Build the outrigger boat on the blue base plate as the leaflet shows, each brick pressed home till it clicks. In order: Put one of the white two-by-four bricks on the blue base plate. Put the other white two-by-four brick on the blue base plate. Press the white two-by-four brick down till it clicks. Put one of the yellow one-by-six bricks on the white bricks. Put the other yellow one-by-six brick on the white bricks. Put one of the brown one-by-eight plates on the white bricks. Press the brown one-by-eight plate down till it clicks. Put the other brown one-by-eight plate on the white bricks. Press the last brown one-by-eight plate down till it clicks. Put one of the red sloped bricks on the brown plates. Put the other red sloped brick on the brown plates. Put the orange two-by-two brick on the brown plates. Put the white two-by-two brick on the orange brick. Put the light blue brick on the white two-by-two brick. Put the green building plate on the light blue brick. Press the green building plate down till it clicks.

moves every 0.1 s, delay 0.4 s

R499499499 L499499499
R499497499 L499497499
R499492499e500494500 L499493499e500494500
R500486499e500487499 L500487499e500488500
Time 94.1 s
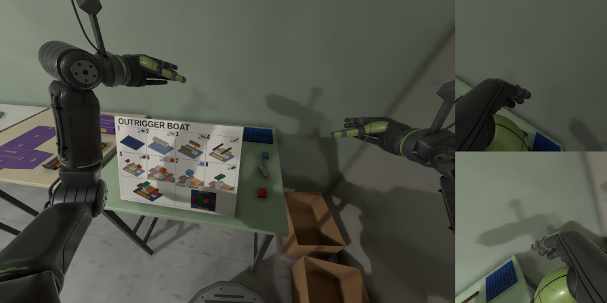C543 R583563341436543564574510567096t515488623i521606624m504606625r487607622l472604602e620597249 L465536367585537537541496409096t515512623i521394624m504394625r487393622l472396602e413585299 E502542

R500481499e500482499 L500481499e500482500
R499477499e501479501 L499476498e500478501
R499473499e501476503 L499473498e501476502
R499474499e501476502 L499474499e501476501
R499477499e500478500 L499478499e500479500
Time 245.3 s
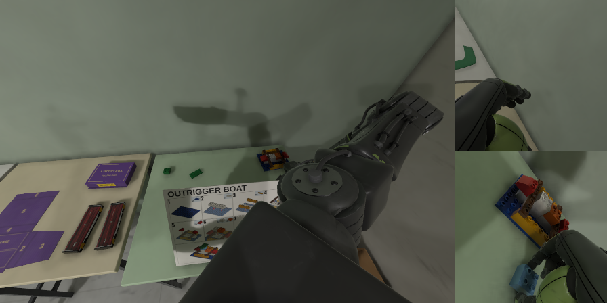C546 R577667364521598505483499599019t515522625i515568626m506544574r490541566l479539559e595550321 L368534285523537590597496477096t515512623i521394624m504394625r487393622l472396602e390584202 E450546

R500498499t501517495i502484494l501500497
R500494499i502485495m500500497r500500497l501501497
R500489499t501518496i502483495m500500497r500500497l501501498e503492495
R500483499m500500497l500500498e504487493
R500479498i503483495m500500497r500500497l500500498e504485492
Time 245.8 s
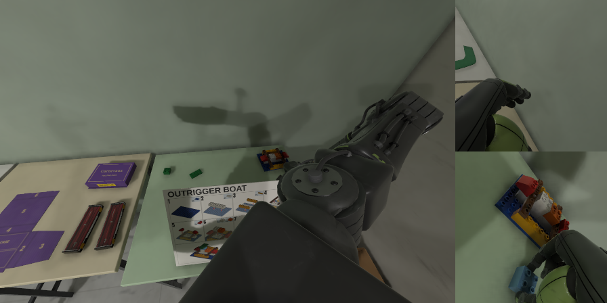C546 R577667364521598505483499599016t515523624i515565626m506544572r490541564l479539558e595550321 L368534285523537590597496477096t515512623i521394624m504394625r487393622l472396602e390584202 E450546

R500485499e503489494
Rm500500497r500501497l500501498
hold
hold
Rt502517496m500500497r500501498l500501498
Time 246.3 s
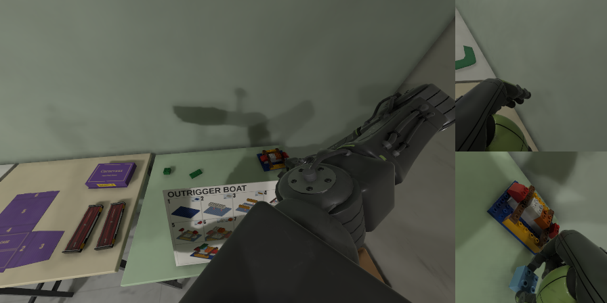C546 R577659364521598505483499598016t515524624i515565626m506544568r490540560l479540554e597544317 L368534285523537590597496477096t515512623i521394624m504394625r487393622l472396602e390584202 E450546

hold
R500498498
R500499498m500501499r499501499
hold
hold
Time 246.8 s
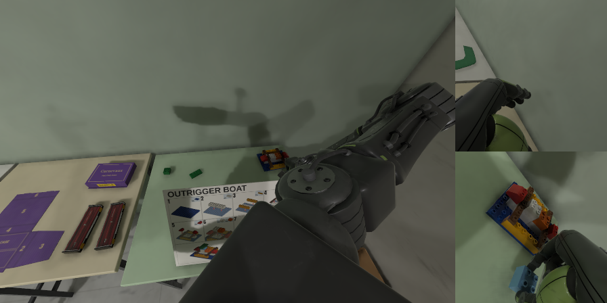C546 R577659364521598505483499598016t515524624i516565626m506544564r490542557l478541551e597544317 L368534285523537590597496477096t515512623i521394624m504394625r487393622l472396602e390584202 E450546

hold
R497489505
R493480513
R487476525
R483477536
R479481542
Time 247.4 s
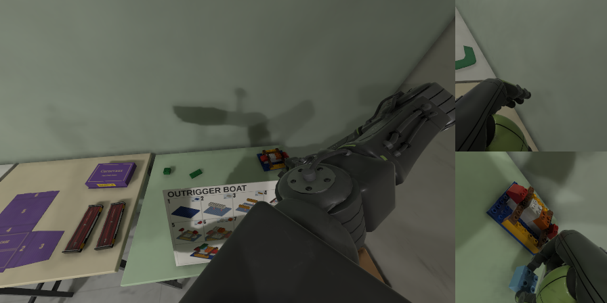C546 R577658365521598505483499599016t515524624i516565626m506545563r490543556l478541551e597543317 L368534285523537590597496477096t515512623i521394624m504394625r487393622l472396602e390584202 E450546

R478486544
R479493541
R482498535501500500500
R487504525
R492508515
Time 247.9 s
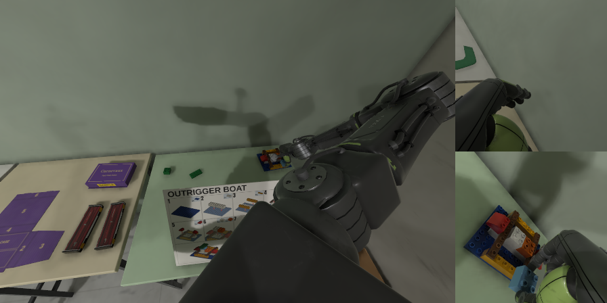C546 R568648382521598504482499598016t515524624i516565626m506545563r490543556l478541551e592541322 L368534285523537590597496477096t515512623i521394624m504394625r487393622l472396602e390584202 E450546

R497505506
R499501501
hold
hold
R501502498500499500500
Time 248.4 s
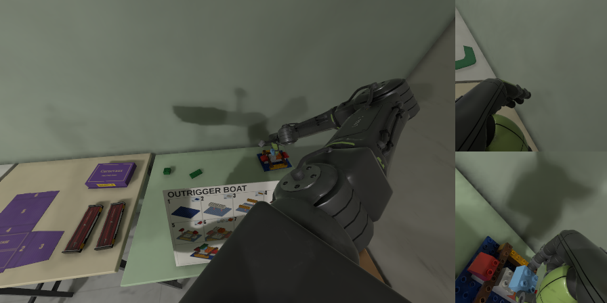C546 R561650396521598505483499598016t515524624i516565626m506545563r490543556l478541551e587547329 L368534285523537590597496477096t515512623i521394624m504394625r487393622l472396602e390584202 E450546

R501507497500498500500
R501508498
R500506499
R500504499
R500502498
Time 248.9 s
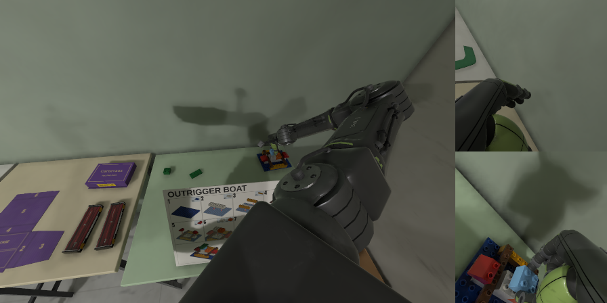C546 R561651397521598505482499598016t515524624i516565626m506545563r490543556l478541551e587548329 L368534285523537590597496477096t515512623i521394624m504394625r487393622l472396602e390584202 E450546

R500501498
R500501498
hold
hold
R501500500t503518496
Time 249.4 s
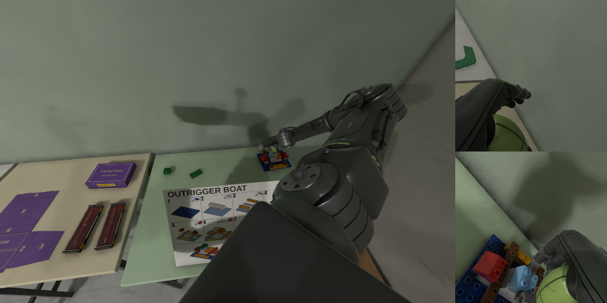C546 R561654397521598505481499598016t515524624i516565626m506545563r490543556l478541551e586550330 L368534285523537590597496477096t515512623i521394624m504394625r487393622l472396602e390584202 E450546

R501500500500501500500
R501500500
hold
hold
R501502499t503521494i502481493
R501504499t504524493i503477492
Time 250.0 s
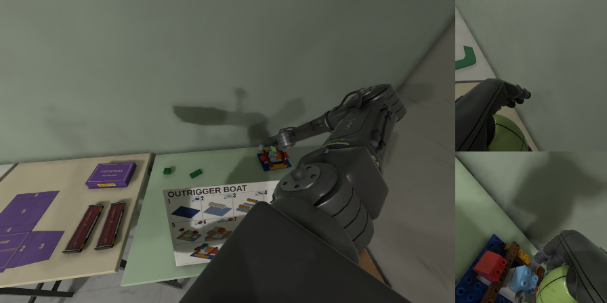C546 R561655397521598505482499598016t515524624i516565626m506545563r490543556l478541551e586550331 L368534285523537590597496477096t515512623i521394624m504394625r487393622l472396602e390584202 E450546

R500506498t504525493
R501508498
R501508498i504477492
R501508498
R501509498
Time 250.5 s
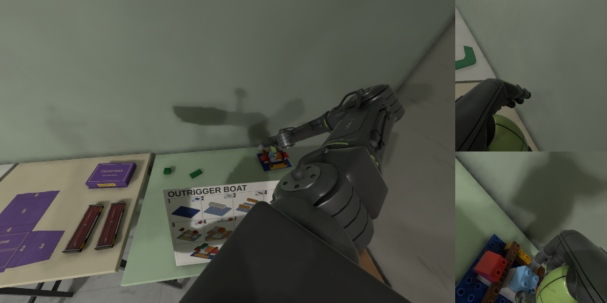C546 R561655397521598505482498598016t515524624i515564625m506545563r490543556l478541551e586551331 L368534285523537590597496477096t515512623i521394624m504394625r487393622l472396602e390584202 E450546

R501509497t503524493i504476491
hold
hold
R501505497t502512498i502488497
R501503496t501500500i500500501
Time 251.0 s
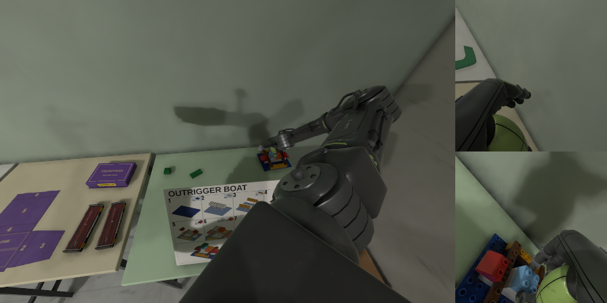C546 R561656398521598506482498598016t514524624i515564625m506545563r490543556l478541551e585551332 L368534285523537590597496477096t515512623i521394624m504394625r487393622l472396602e390584203 E450546

R501501496t500498500i500502500
R501498496t500495500i500503499
R501493497t500490500i500511499m500500502r500499502l500499501
R501489496t501489500i501514499m500499507r501497503l501497503
R500486497t501495500i500509500m500498507r500498506l501498505
R500483498t501500500i500502500m500499507r500499504
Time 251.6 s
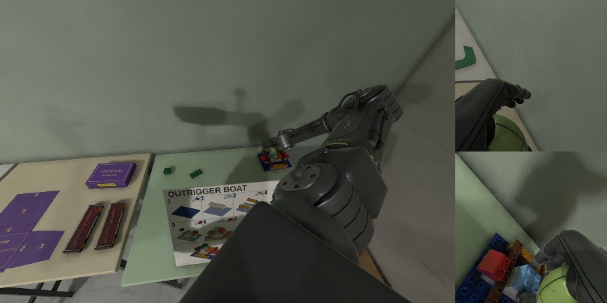C546 R561656396521598505482499598019t514523624i515567626m506545563r490543556l478541551e585550331 L368534285523537590597496477096t515512623i521394624m504394625r487393622l472396602e390584202 E450546

R500482499m500500505r500500503
R500484499m500500504r500500502l500500502
R500490499r500500502
Rm500500501r500500502l500500502
Rr500500502
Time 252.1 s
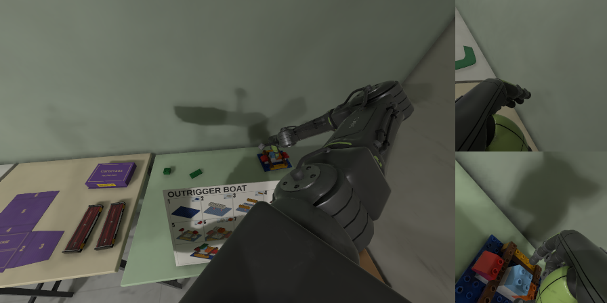C546 R561650395521598505482499598032t515514624i515579625m506543571r490540562l479539556e588546328 L368534285523537590597496477096t515512623i521394624m504394625r487393622l472396602e390584202 E450546

Rr500500502l501500502
Rr500500502
Rt500497501i500504501
Rt500489501i500513501
Rt500480500i500521499
Rt500477498i500522497
